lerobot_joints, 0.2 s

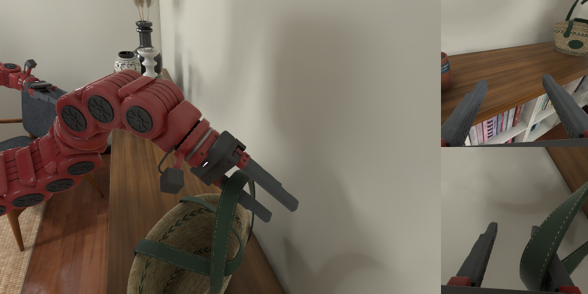R joints 79 18 -27 24 -55 -30 -80, 394 -795 328, 15 -82 -55, 13 57 -81, 49. L joints 73 19 -32 4 46 -31 103, 664 69 209, 18 -95 -26, -95 -24 21, 80. Torso joints 785. Camera 90 -834 611, 77 35 -53, 45 -89 6
{"right_j1.pos": 79.3, "right_j2.pos": 17.8, "right_j3.pos": -27.4, "right_j4.pos": 23.6, "right_j5.pos": -54.8, "right_j6.pos": -29.7, "right_j7.pos": -79.9, "right_grip.pos": 61, "left_j1.pos": 73.1, "left_j2.pos": 19.0, "left_j3.pos": -32.1, "left_j4.pos": 4.4, "left_j5.pos": 46.4, "left_j6.pos": -31.1, "left_j7.pos": 102.8, "left_grip.pos": 100, "t1.pos": 785.4}

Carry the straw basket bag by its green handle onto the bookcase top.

{"right_j1.pos": 76.2, "right_j2.pos": 17.8, "right_j3.pos": -28.6, "right_j4.pos": 25.2, "right_j5.pos": -59.9, "right_j6.pos": -30.7, "right_j7.pos": -83.8, "right_grip.pos": 100, "left_j1.pos": 73.0, "left_j2.pos": 19.0, "left_j3.pos": -32.1, "left_j4.pos": 4.4, "left_j5.pos": 46.4, "left_j6.pos": -31.1, "left_j7.pos": 102.7, "left_grip.pos": 100, "t1.pos": 785.7}
